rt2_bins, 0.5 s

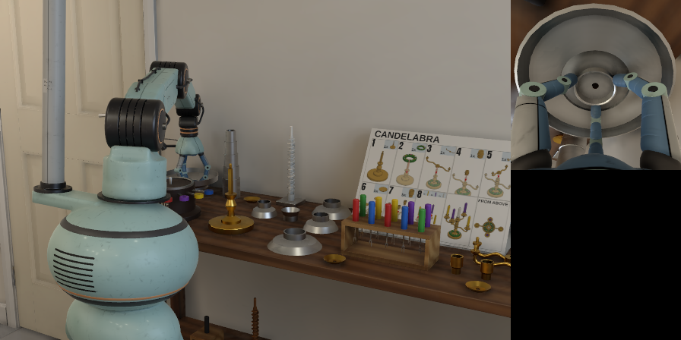R 607 317 43, 0 0 -100, 100 -2 0, 60, tips 0 -39 146, 32 18 146, -32 19 146. Base. Camera -1218 -1047 626, 83 51 -24, 52 -85 0

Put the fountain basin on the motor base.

0 81 112 195 128 128 184 175 128 128 128 129 129 128 127 128 128 128 128 128
